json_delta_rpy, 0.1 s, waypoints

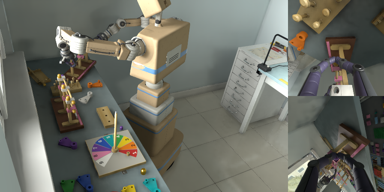R 560 64 123, 27 81 -52, -67 -23 -71, 0, tips 0 -7 146, 0 10 147. L 459 359 126, 14 -38 -91, 94 34 0, 0, tips 0 3 143, 0 -5 146. Base. Camera -779 1425 1051, 42 -70 -58, -82 -57 9

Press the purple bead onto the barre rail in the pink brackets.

{"right": {"position": {"x": -3.7, "y": 12.1, "z": -2.2}, "rotation": {"roll": -0.1, "pitch": 0.2, "yaw": 0.8}, "grip": 0.01, "thumb": {"thumb_x": 0.0, "thumb_y": 31.0, "thumb_z": -22.4}, "index": {"index_x": 0.0, "index_y": -46.1, "index_z": -37.2}}, "left": {"position": {"x": 2.9, "y": -7.5, "z": 0.4}, "rotation": {"roll": 0.1, "pitch": -0.1, "yaw": -0.3}, "thumb": {"thumb_x": 0.0, "thumb_y": -27.8, "thumb_z": -19.9}, "index": {"index_x": 0.0, "index_y": 45.3, "index_z": -38.2}}, "base": {"forward": -0.2, "left": 0.1, "turn_left": 0.0}}
